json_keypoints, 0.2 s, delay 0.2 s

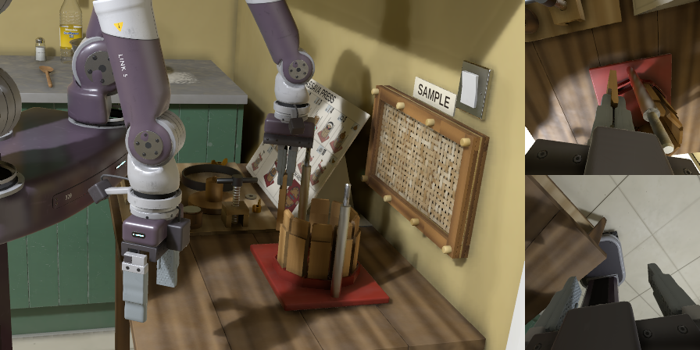R 312 -159 142, 0 0 -100, 0 -100 0, 94. L 381 329 166, 0 1 -100, 99 16 0, 7. Base. Camera 653 -962 624, -23 92 -33, 96 26 7
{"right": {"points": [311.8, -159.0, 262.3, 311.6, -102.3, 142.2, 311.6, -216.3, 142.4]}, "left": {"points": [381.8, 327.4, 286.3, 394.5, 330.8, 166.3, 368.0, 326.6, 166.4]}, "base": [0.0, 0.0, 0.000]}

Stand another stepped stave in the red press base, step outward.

{"right": {"points": [312.1, -158.8, 262.3, 311.8, -102.1, 142.1, 311.8, -216.1, 142.4]}, "left": {"points": [406.0, 273.1, 275.2, 415.7, 272.4, 155.2, 395.7, 273.7, 155.3]}, "base": [0.2, -0.1, -0.001]}
